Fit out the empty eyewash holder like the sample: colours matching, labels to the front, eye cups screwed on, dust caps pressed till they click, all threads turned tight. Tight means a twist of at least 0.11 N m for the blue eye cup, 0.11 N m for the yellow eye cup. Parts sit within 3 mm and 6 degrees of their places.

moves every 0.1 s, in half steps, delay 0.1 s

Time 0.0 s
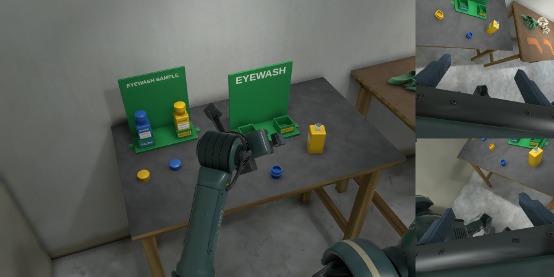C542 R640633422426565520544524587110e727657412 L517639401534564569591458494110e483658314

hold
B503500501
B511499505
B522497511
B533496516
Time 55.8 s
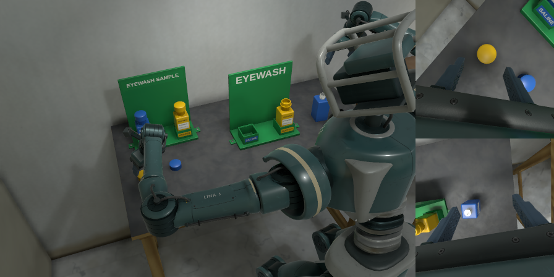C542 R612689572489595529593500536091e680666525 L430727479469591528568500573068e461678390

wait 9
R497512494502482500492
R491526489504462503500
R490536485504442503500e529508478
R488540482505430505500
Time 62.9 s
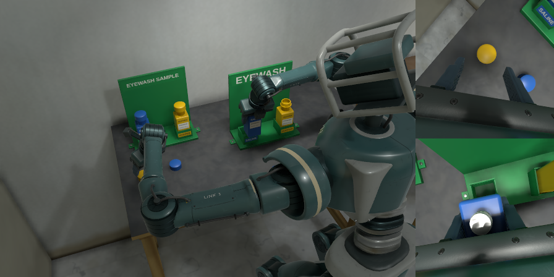C542 R525717522487591540595500530051e601671531 L430727479469591528568500573068e461678390

R489510533
R489512539
R489510533
R494504517
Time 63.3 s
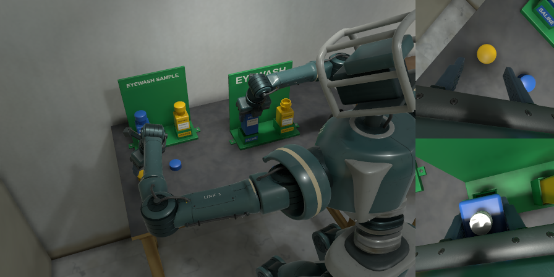C542 R523719529488591540595500530051e601672531 L430727479469591528568500573068e461678390

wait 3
R500498500
R500500500
R500506500
R500510500
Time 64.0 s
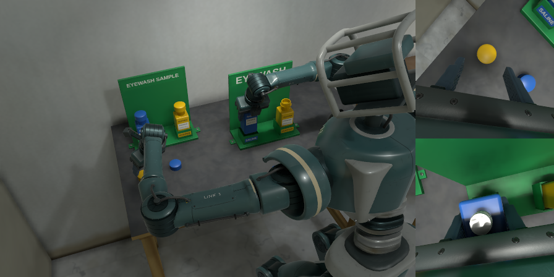C542 R522720530487591540595500530051e601673531 L430727479469591528568500573068e461678390

R500510500
R500510500
R500512498
R500510498
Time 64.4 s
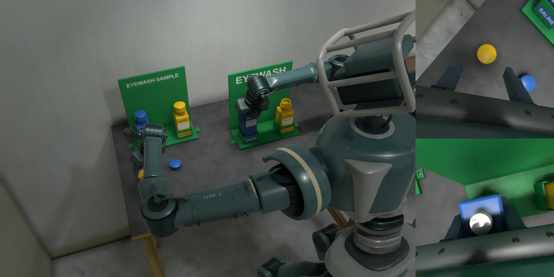C542 R522722530487591540595500530051e601674531 L430727479469591528568500573068e461678390

R500512498
R500512498
R500510498
R500510498
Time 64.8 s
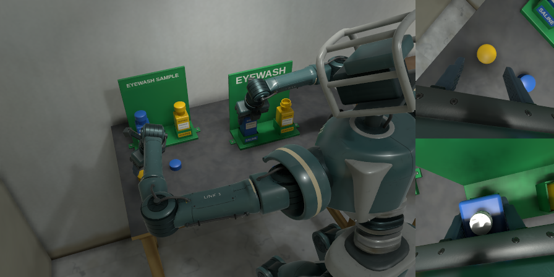C542 R522725530487590541595500530051e601675531 L430727479469591528568500573068e461678390

R501510496
R501510496
R502510498
R502512498
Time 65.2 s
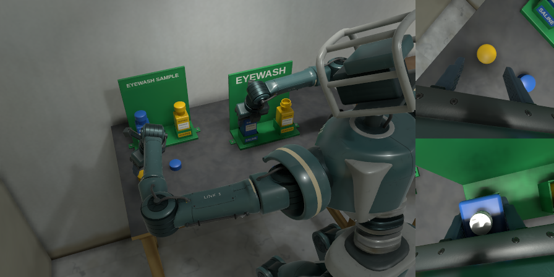C542 R522727530487590541595500530051e601677531 L430727479469591528568500573068e461678390

R500512498
R501510496
R501510496
R500510498
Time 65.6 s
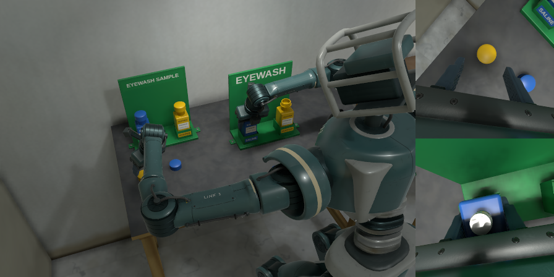C542 R522730530487590541595500530051e601678531 L430727479469591528568500573068e461678390

R500512498
R500508498
hold
hold
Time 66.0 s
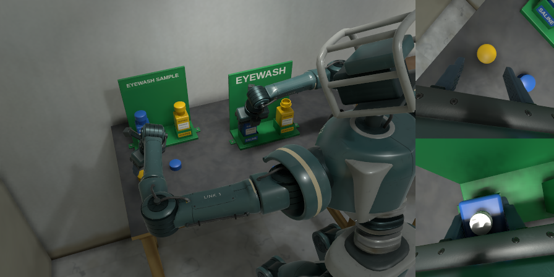C542 R522732530487590541595500530051e601679531 L430727479469591528568500573068e461678390

R500500498
hold
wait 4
R500500498498500500522
hold
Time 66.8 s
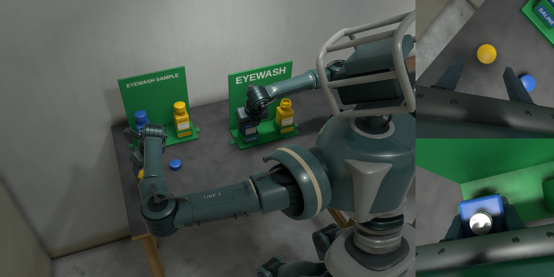C542 R522732530487590541595500530051e601679531 L430727479469591528568500573068e461678390

hold
hold
hold
hold
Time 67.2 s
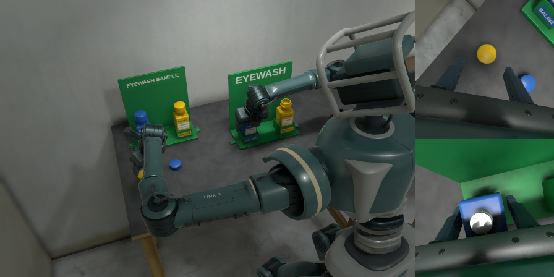C542 R522732530487591540595500530073e601679531 L430727479469591528568500573068e461678390

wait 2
R503480490 L495516505
R507456481 L490532513
R506432469500498500500 L487546518
R511420463500494500500 L487552520
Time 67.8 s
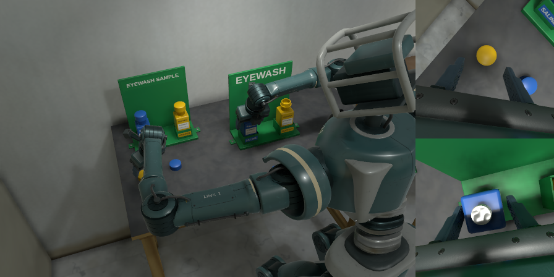C542 R523727528487591540595500530073e601677531 L429730481469591528568500573068e461679391

R530426470500484500500 L488548516
R554442485500476500500 L488538513
R577458500500470500500 L490528511
R589470510500466498500 L493524509500500500465
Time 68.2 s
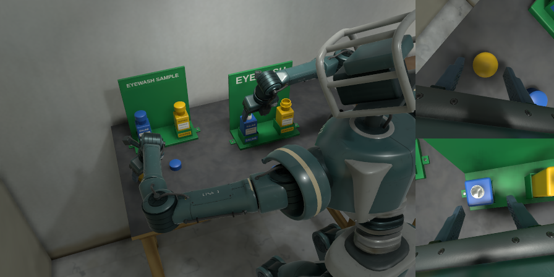C542 R529712522483590539592500540073e607669534 L426740484469591528568500573068e460682396

R595476513500462498500 L495514505
R595478513500460500500
R597476513498458500500 L500500498
R597478515498458500500
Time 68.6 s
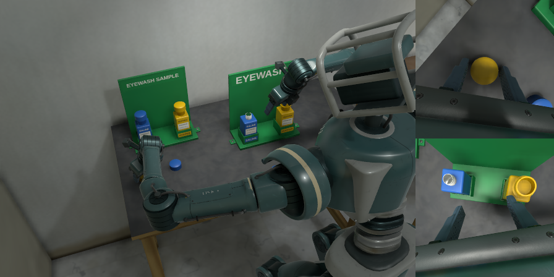C542 R549706524473590533578500563073e631668539 L425744486469591528568500573049e460684398

R597478515500460500500
R597478513500460498500
R597478513500462498500
R593478513498464500500
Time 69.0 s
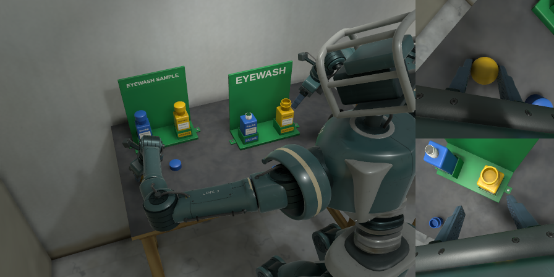C542 R570701527464590524555500584073e660670536 L425744485469591528568500573043e460683398

R591478512500468500500
R583480511500474500500
R563486509500480500500
R543490508500488498500
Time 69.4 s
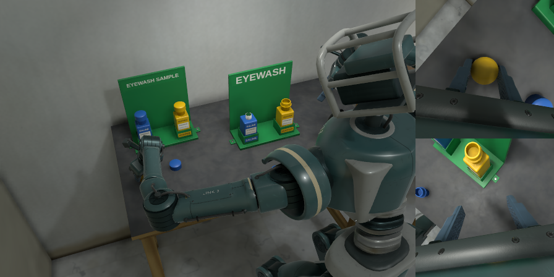C542 R590696530460590515534500594073e683671523 L425744485469591528568500573043e460683398

R522496505500494498500
R508498501
hold
hold
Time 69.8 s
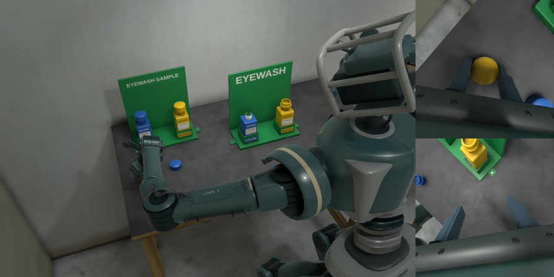C542 R596695531459591512528500596073e689671518 L425744485469591528568500573043e460683398

L506478503
L517456508
L544446516500506500500
L573452524500512500500
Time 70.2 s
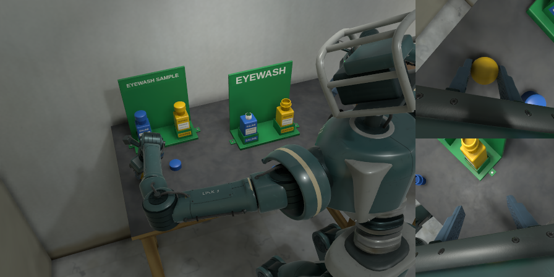C542 R596695531459591512528500596073e689671518 L427739486469591528568500573043e460682397

L591460530500516500500
L596468533500520500500
L598470535500522500500e497488522
Re502494498 L596472533500522498500e498490530
